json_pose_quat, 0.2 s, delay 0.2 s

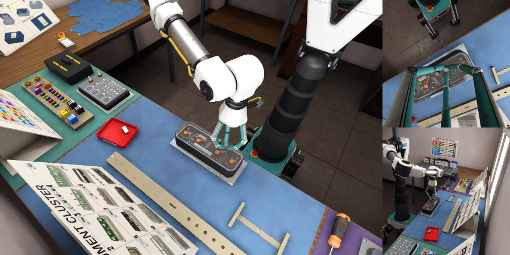R 424 -96 77, 0 0 -100, 86 51 0, 8, tips 0 -13 199, 9 4 199, -7 4 199. Base. Camera 811 62 684, -49 -38 -79, -62 78 0
{"arm": {"position": [0.424, -0.096, 0.077], "rotation": [0.001, 0.495, 0.869, 0.000], "gripper": 0.008, "thumb": [0.000, -0.013, 0.199], "index": [0.009, 0.004, 0.199], "middle": [-0.007, 0.004, 0.199]}, "base": [0.000, 0.000, 0.000]}

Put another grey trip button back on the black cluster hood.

{"arm": {"gripper": 0.012, "thumb": [0.000, -0.015, 0.199], "index": [0.011, 0.005, 0.199], "middle": [-0.009, 0.005, 0.200]}}
